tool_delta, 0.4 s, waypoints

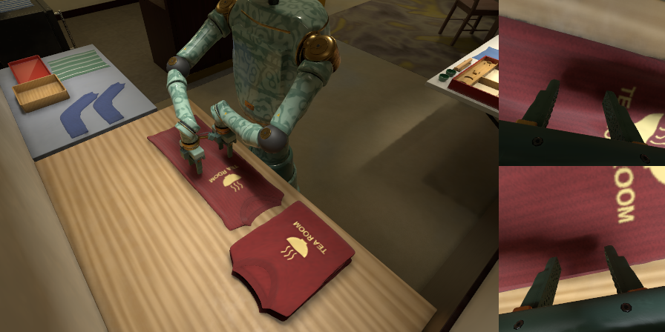R -220 891 831, 0 100 -1, 64 -1 -77, 55. L -102 896 931, 1 100 1, 64 0 -77, 55. Base. Camera 949, 0 73 68, 100 0 0

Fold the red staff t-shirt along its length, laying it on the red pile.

R501498540501500501500 L501498535501500501500 B500500500
